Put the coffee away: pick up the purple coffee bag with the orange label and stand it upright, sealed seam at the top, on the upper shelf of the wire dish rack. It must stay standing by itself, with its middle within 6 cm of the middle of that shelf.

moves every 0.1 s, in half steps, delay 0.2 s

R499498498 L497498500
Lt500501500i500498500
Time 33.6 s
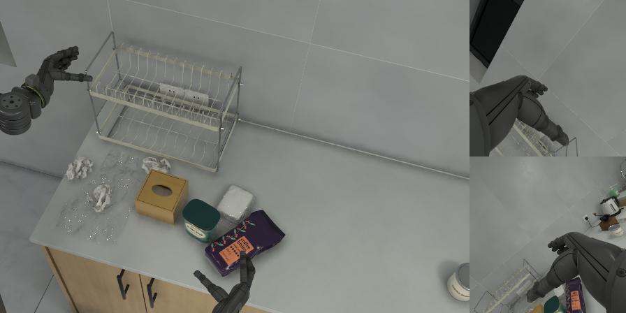C554 R509760370462514592592491539081t513490603i518589604m503590605r489590602l476588586e474817286 L426735481588516545546499411081t513510603i518411604m503410605r489410602l476412586e325727440

Lt500507497i500492496m500495498r500498499
Lt500514492i500488493m500490494r500492496l499496497
L498500497t499517489i500483489m500482488r500486492l499491493
Lt499515488i500484488m500487490r500485490l498485486
Lt500509492m500491493l499487488
Li500493493m500494495r500494495l499491491
Li500497496r500495495
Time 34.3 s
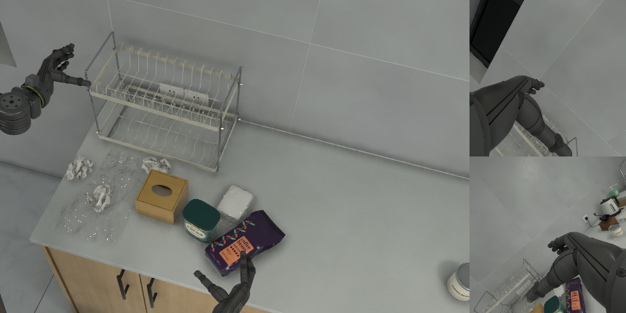C554 R509760370462514592592491539081t513490603i518589604m503590605r489590602l476588586e474817286 L426735481588516545546499411081t512527593i518396597m503395595r489397595l476406581e325727440

Ll499497497
Ll499497496
L498504501493502497500l499497496
L498512504484504494500
L499524506471506491500e492516513
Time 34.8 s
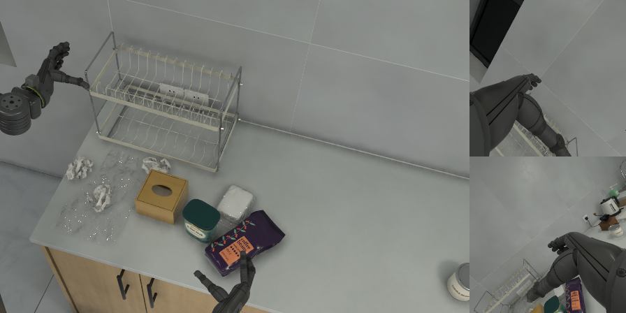C554 R509760370462514592592491539081t513490603i518589604m503590605r489590602l476588586e474817286 L426735481588516545546499411081t513531589i518390590m503389591r489389588l475397572e325727440

L501536504459510485500e487522517
L503544500446512480500e484530522
L508548494434518474500e481542528
L512548486421522466500e480552534
L520544476410526457500e479562540
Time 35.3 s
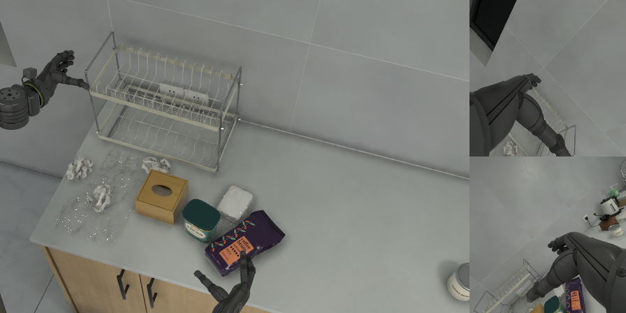C554 R510760370462514592592491539081t513490603i518589604m503590605r489590602l476588586e474817286 L427741482591518537540476412081t513531589i518390589m503389591r489389587l475396571e323731442

L526532464399528449500e482570543
L532514455391532441500e487580547
L534488451381534431500e492588547
L532458455374534421500e499598550
L524430468364532413500e506604550
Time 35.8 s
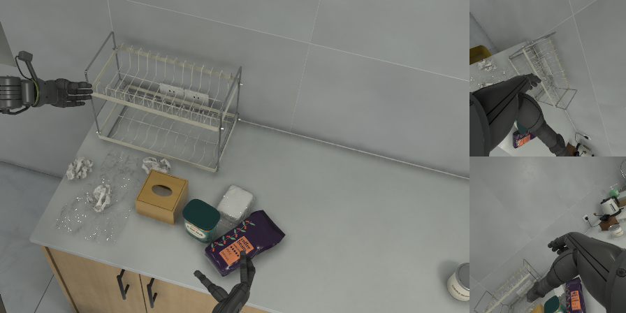C554 R509760370462514592592491539081t513490603i518589604m503590605r489590602l476588586e474817286 L432749476599501512508418444081t513531589i518390589m503389591r489389587l474396571e319744450

L513410488356530409500e517612552
L503400518349528407500e528616549
L493402552343524409500e544618547
L492418587335522414500e556620543
L497450616327520425500e571616540
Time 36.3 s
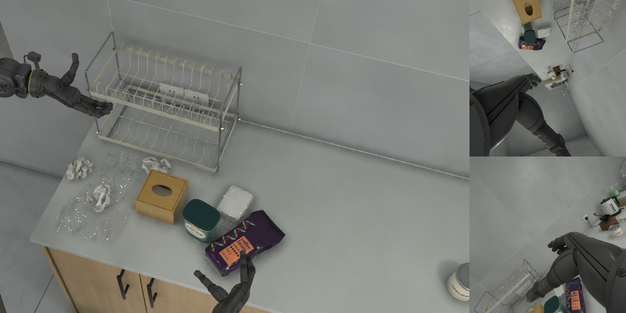C554 R509760370462514592592491539081t513490603i518589604m503590605r489590602l476588586e474817286 L437734471585450517448424538081t513531589i518390589m503389590r489389587l474395571e320765460

L514496633323522435500e583610534
R498500497 L546550632320522452500e603608527
L596610609321526471500e624608519
L665676561322532500500e656600511
L737730477337542534500e691586498
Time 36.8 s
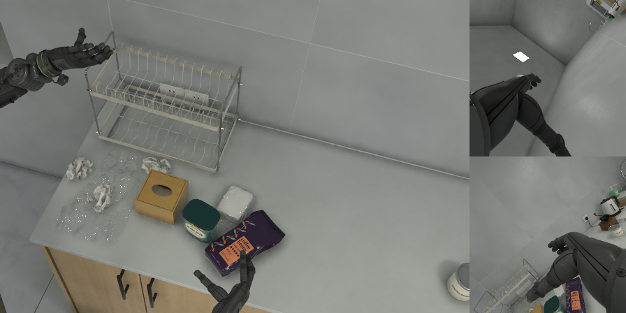C554 R509760370462514592592491539081t513490603i518589604m503590605r489590602l476588586e474817286 L437726496563464569444540572081t513531589i518390589m503389590r489389587l474395570e333787468

L774738371381552561500e706556482
L768718287430558578500e706522467
L731682242474560580500e690490456
L679648238511556576500e670466449
L631620265538550566500e645454445
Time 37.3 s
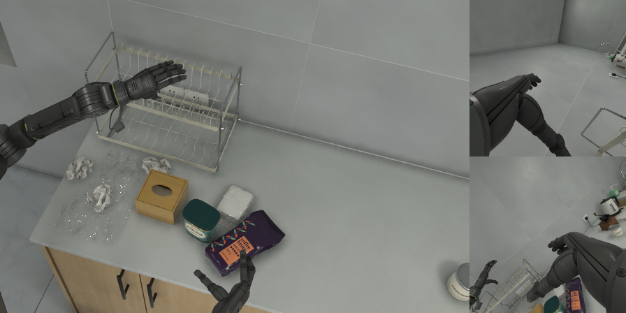C554 R510761370462514592592491539081t513490603i518589604m503590605r489590602l476588586e474817286 L483771490576548545440578517081t513531589i518390589m503389590r489389587l474395570e370803468

L594602302555544556500e621446445
L569584342564538545500e602442446
L548568379567534535500e584444449
L535554408564528528500e569448452
L524542434558524522500e554454459
